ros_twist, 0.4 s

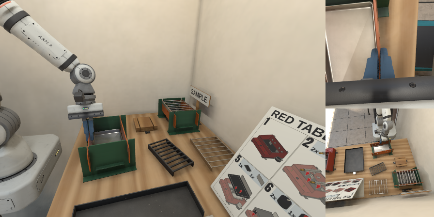R 350 -36 938, 4 -34 -94, -99 -10 -1, 2. Camera 468 -569 1258, 25 89 -37, 97 -26 4

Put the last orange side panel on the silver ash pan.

twist: {linear: {x: 0.000, y: 0.000, z: 0.000}, angular: {x: 0.00, y: 0.00, z: 0.00}}
gripper: {position: 0.015}
